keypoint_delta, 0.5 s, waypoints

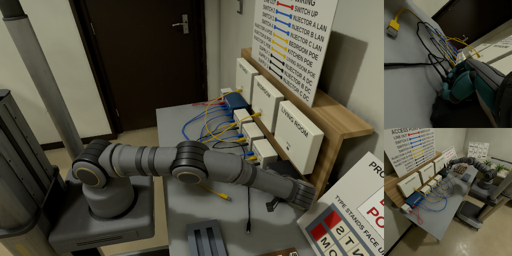R 222 675 576, 5 94 35, -28 -32 90, 6, tips 15 27 90, 15 53 92, 5 37 62. Base. Camera 1455, -4 58 82, 100 7 0

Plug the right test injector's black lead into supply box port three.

R434425495507506468534507478t500500500i500500500m500501499 B500500500
